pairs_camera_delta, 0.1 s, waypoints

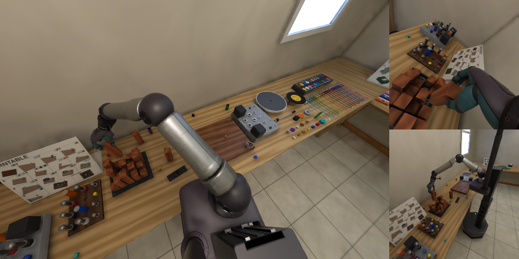R -486 89 722, -1 58 81, -89 36 -27, 35, tips 14 20 125, 24 69 126, 6 69 125, -10 43 56, -22 42 51. Base. Camera 925, 0 -58 -82

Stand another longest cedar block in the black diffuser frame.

position x=+3 y=+9 z=+9 rotation rx=+0.0 ry=+0.6 rz=+0.8 grip=-14 thumb thumb_x=+2 thumb_y=+20 thumb_z=-5 index index_x=-1 index_y=-10 index_z=-2 middle middle_x=+0 middle_y=-9 middle_z=-3 ring ring_x=+0 ring_y=+0 ring_z=+0 little little_x=+1 little_y=-1 little_z=+1 | base forward=+0 left=+0 turn_left=+0.0
